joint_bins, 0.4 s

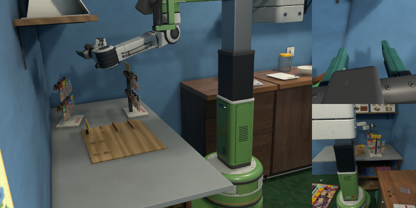R joints -24 77 91 125 12 -33 -113, 740 -430 1257, 39 -91 11, -85 -31 43, 64. Torso joints 548. Base. Camera 899 1550 1459, -29 -91 -29, -95 31 -6

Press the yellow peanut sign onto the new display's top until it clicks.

105 120 134 124 207 215 89 174 129 128 128 128
